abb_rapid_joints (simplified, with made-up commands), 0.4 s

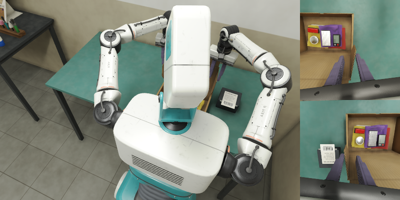R joints 117 6 -117 58 -55 85 52, 563 -62 254, 2 0 -100, 15 99 0, 35. L joints 113 29 -107 70 110 -91 48, 562 204 254, 2 0 -100, -17 99 -1, 34. Torso joints 367. Base. Camera -290 -77 1018, 58 26 -77, 42 -91 1
T_ROB_R: MoveAbsJ [116.8,6.3,-117.5,57.8,-55.4,85.2,52.1], v10, fine, tool0;
T_ROB_R: g_MoveTo 34.7;
T_ROB_L: MoveAbsJ [112.7,29.2,-106.6,69.9,109.7,-91.3,47.9], v10, fine, tool0;
T_ROB_L: g_MoveTo 34.2;
Set_torso [367.4];
Set_base [0.0,0.0,0.0];

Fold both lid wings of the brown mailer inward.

T_ROB_R: g_MoveTo 29.0;
T_ROB_L: g_MoveTo 29.8;
Set_base [0.2,0.0,0.0];
